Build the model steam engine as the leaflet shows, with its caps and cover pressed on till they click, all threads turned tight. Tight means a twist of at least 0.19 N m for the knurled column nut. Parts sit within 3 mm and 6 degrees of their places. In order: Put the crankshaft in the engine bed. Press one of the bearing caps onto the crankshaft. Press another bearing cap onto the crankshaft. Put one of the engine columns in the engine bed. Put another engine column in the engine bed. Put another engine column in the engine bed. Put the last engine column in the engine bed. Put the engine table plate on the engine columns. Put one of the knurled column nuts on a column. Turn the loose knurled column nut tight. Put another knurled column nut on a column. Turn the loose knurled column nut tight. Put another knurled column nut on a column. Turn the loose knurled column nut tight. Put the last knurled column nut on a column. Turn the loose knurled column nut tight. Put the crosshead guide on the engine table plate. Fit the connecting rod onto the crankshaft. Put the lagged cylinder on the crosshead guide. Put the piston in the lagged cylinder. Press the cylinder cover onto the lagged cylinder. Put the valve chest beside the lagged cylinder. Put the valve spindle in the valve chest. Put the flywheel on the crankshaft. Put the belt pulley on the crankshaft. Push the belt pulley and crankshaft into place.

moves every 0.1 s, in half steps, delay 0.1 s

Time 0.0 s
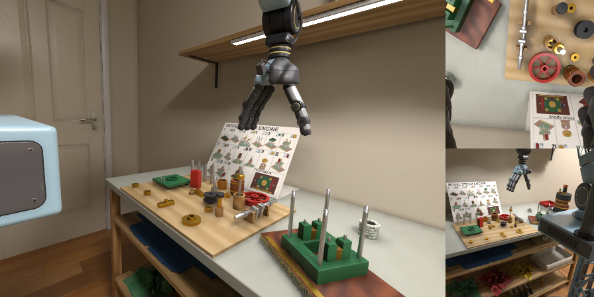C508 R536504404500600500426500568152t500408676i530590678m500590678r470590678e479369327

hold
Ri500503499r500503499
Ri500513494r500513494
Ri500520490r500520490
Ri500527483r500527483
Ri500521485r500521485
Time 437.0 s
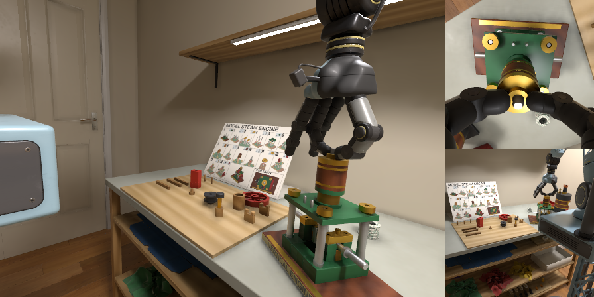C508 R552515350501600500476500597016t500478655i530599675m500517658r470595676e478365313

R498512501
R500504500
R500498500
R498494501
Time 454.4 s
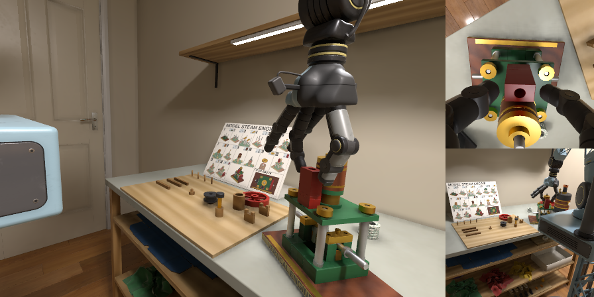C508 R542518347500600504476496597047t500464676i530624657m500534678r470624657e474362308

R474468528501512502500t500513496i500495504m500481494r500496504
R451474553501514502500t500501500i500500501m500499500r500501500
R429490576501506502500t500508499i500497502m500490498r500497503
R420506592501494502500t500496502i500503498m500508503r500501499
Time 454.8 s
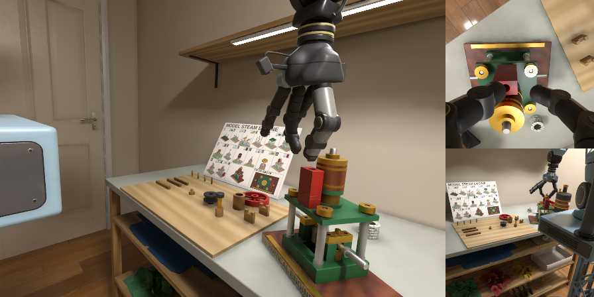C508 R536510353500600505484495599027t500472674i530622659m500522675r470623658e465359309

R417522600501490502500r500502498
R417530602501490502500
R420536603
R425542601503496501500
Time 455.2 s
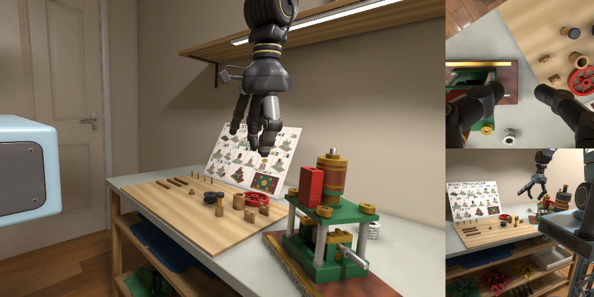C508 R519514374499600505479495598037t500469676i530625656m500529678r470622659e463359316

R432556594504494501500
R439566585503492501500
R456572562503490501500
R475570538503490501500
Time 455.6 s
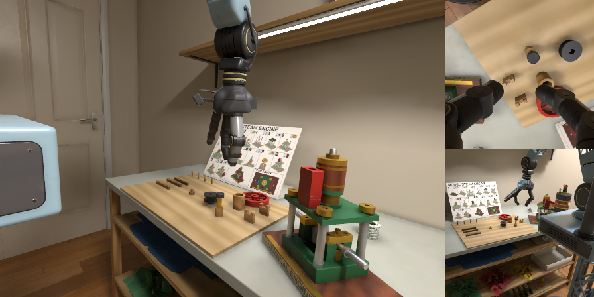C508 R504525394499600506475494597038t500468676i530625657m500530678r470623659e467364330

R490560514
R499550503502498499500
R500530500502498499500
hold
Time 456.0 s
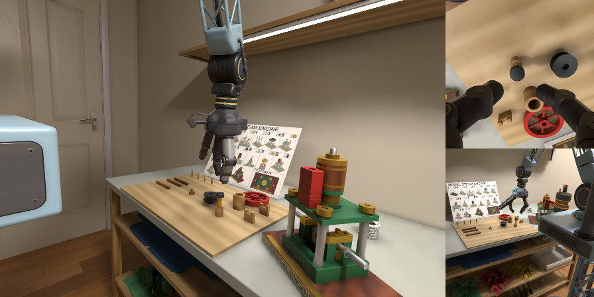C508 R500539399498600506471494595038t500468676i530625657m500530678r470623659e474371341

hold
hold
R500516500
R500530500
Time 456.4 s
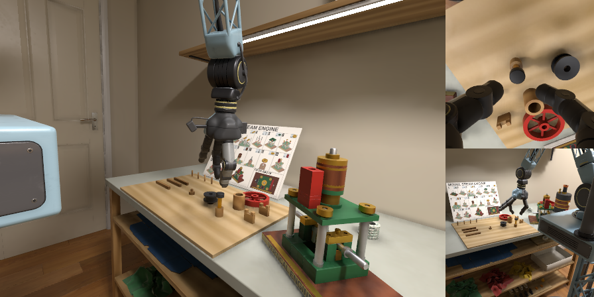C508 R500540399498600507470493595038t500468676i530625657m500530678r470623659e475372341

R500542500
R500546500
R500540500
R500530500
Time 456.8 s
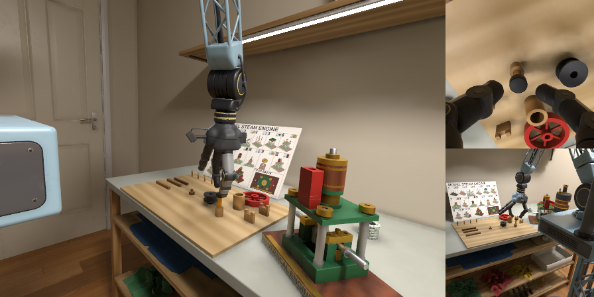C508 R500548399498600506470493595038t500468676i530625657m500530678r470623659e479376346

R500514500
hold
hold
hold
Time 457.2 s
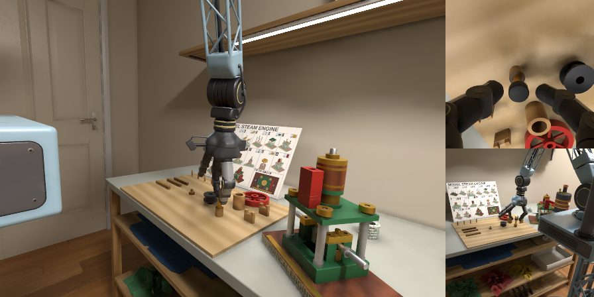C508 R500552400498600507470493595038t500468676i530625657m500530678r470623659e481379349

R499502498t500502500m500498500r500502498
R499504498t500505500m500495500
R500504500t500505500m500495500
Rt500505500m500495500
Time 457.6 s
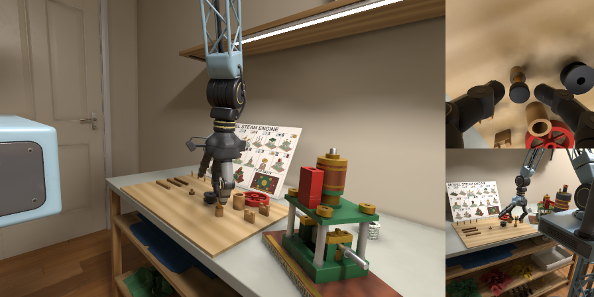C508 R500553399498600507470493595033t500471676i530625657m500527678r470622660e481379349

Rt500505500m500495500
Rt500505500m500495500
Rt500505500m500495500
Rt500502500m500498500
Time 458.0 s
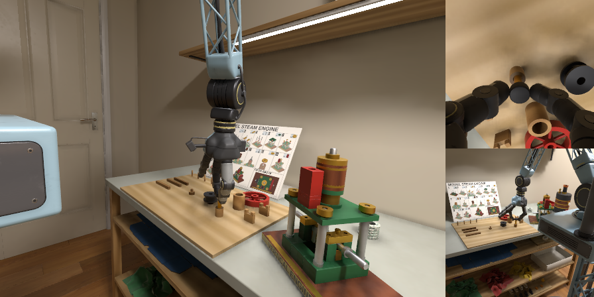C508 R500553399498600507470493595022t500476676i530625657m500522678r470622660e481379349

Rt500508497i500498501m500487495r500501499
Rt500516493i500495504m500474488r500498502
R500496500t500523490i500492507m500465482r500494505
R500488500i500493506r500492506
R499472498t500523490i500494504m500466483r500491506
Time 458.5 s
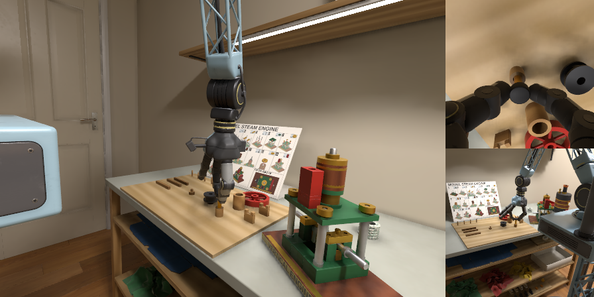C508 R500553399498600507470493595018t500478675i530617664m500519677r470619662e481379349

R499458498i500495504r500493505
R500450500i500495503r500492505
R500454500i500494504r500492505
R500472500
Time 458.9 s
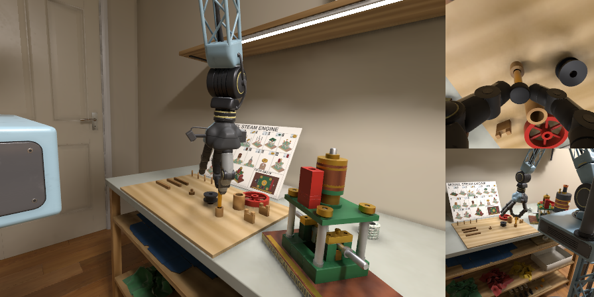C508 R500545399498600507470493595018t500478675i530610669m500519677r470609669e477374344

Ri500495503r500495503
hold
hold
R511484488
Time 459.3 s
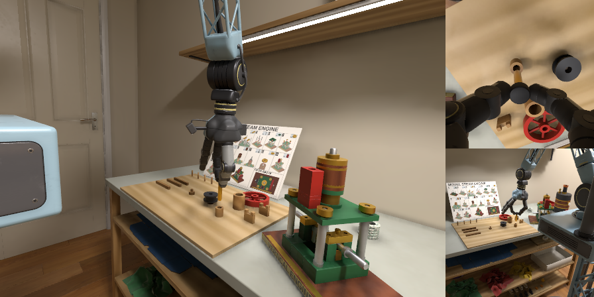C508 R500541399498600507470493595018t500478675i530604673m500519677r470602674e476372342

R522468473i500498501r500498500
R535450454
R545438442500498500500r500498501
R553426434500494500500i500498501r500496502
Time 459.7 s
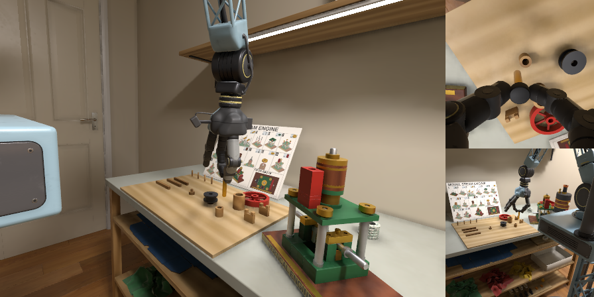C508 R505535394498600507470493595018t500478675i530602674m500519677r470599674e475369334

R556422431500492500500
R558420431498492501500
R560420430498492501500
R561424427
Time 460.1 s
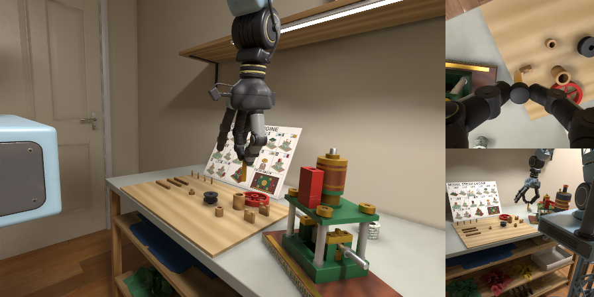C508 R516519380498600507465493593018t500478675i530600674m500519677r470596676e469362318

R562428425500502500500
R562432423498508501500
R563436420498512501500
R560450424498516501500
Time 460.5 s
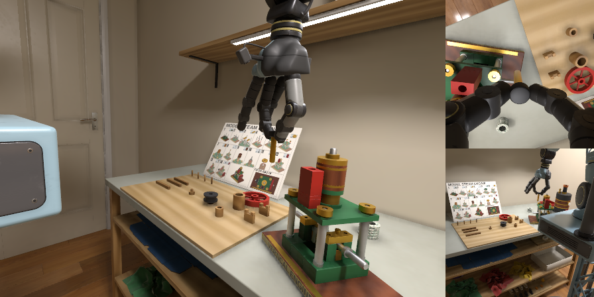C508 R530503364498600507465493594018t500478675i530600674m500519677r470595676e461357307

R554466430499516498500
R539490450499512498500
R523510470498506501500
R510528486
